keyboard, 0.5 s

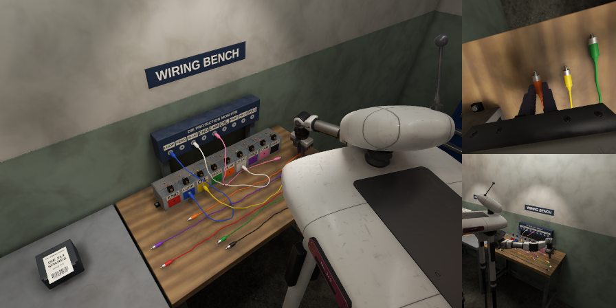R 358 974 1142, 13 99 10, 60 0 -80, 13. Base. Camera 1872, 0 65 76, 100 1 0

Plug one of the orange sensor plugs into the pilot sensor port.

> a92 r81 s71 q22 x13
